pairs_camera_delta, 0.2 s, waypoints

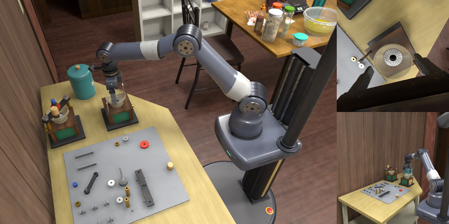R -247 -83 1240, 0 70 71, -12 -71 70, 103. Base. Camera 977, -1 -70 -71

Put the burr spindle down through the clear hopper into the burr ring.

position x=+2 y=-16 z=-35 rotation rx=-0.1 ry=-0.6 rz=-0.5 grip=-39 | base forward=+0 left=+0 turn_left=+0.0
